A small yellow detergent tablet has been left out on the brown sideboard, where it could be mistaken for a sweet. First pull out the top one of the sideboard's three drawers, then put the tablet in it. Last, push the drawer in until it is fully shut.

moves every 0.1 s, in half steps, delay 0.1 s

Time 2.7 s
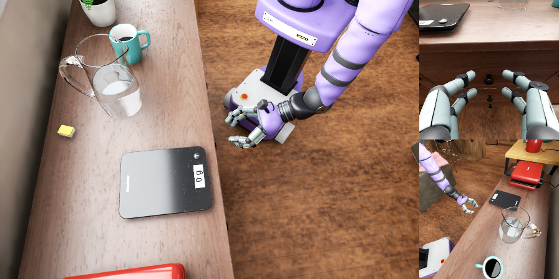C563 R525667341417554491489500599048t518468647i518532647m482532647r482468647e583551363

hold
R500504500
R500518500e498518501
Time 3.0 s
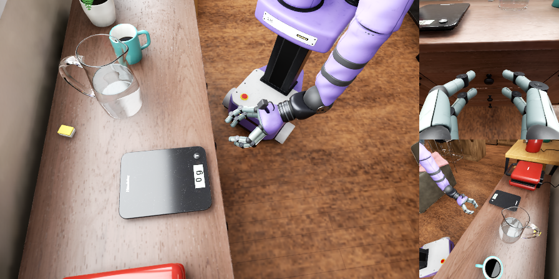C563 R525667341417554491489500599048t518468647i518532647m482532647r482468647e583551363

R500534500e498534501
R500544500e500546500
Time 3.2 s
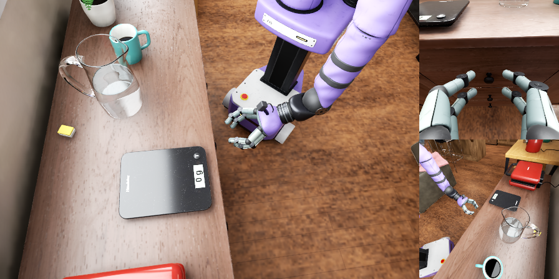C563 R525670341417555491489500599048t518468647i518532647m482532647r482468647e583553363

R500550500e501550497
R500548500e501548497
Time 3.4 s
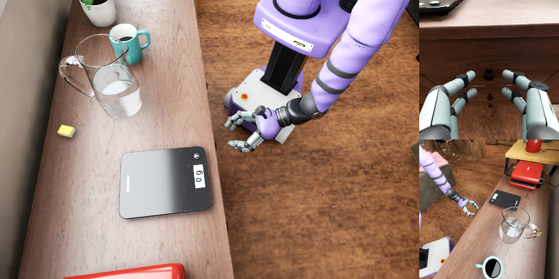C563 R525677341417554491489500599048t518468647i518532647m482532647r482468647e583562363

R500540500e500540500
R500532500e499532503
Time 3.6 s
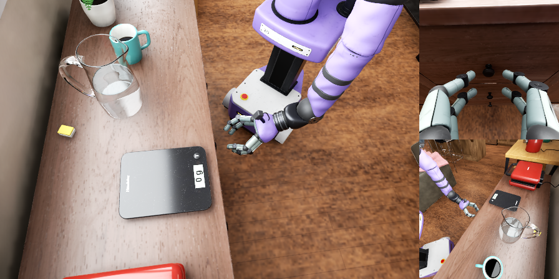C563 R525681341417554491489500599048t518468647i518532647m482532647r482468647e583564363

R500518500e500520504
hold
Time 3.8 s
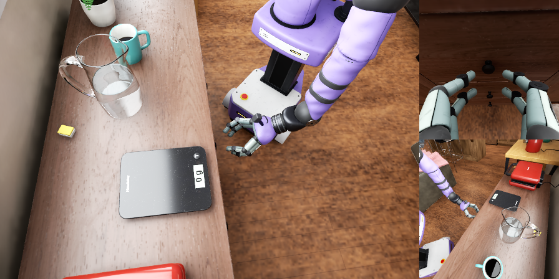C563 R525684342417554491489500599048t518468647i518532647m482532647r482468647e583569363

R498500501
R501500502
